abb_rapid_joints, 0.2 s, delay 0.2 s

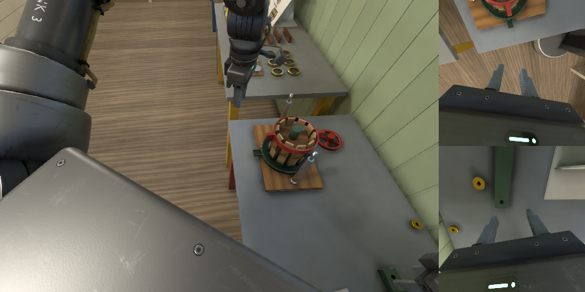R joints 97 66 -122 133 -68 -14 -80, 332 -389 115, -1 3 -100, -80 60 3, 60. L joints 120 23 -115 104 -70 23 85, 519 182 312, 0 -1 -100, -99 -10 0, 34. Torso joints 738. Base. Camera 113 33 683, 50 27 -82, 47 -88 0
T_ROB_R: MoveAbsJ [96.5,66.0,-121.7,133.2,-67.8,-13.9,-79.6], vmax, fine, tool0;
T_ROB_R: g_MoveTo 59.9;
T_ROB_L: MoveAbsJ [119.6,23.2,-115.4,103.9,-70.1,23.5,84.7], vmax, fine, tool0;
T_ROB_L: g_MoveTo 33.8;
Set_torso [737.8];
Set_base [0.0,0.0,0.0];

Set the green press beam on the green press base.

T_ROB_R: MoveAbsJ [92.8,87.9,-123.7,134.0,-66.4,-20.7,-83.5], vmax, fine, tool0;
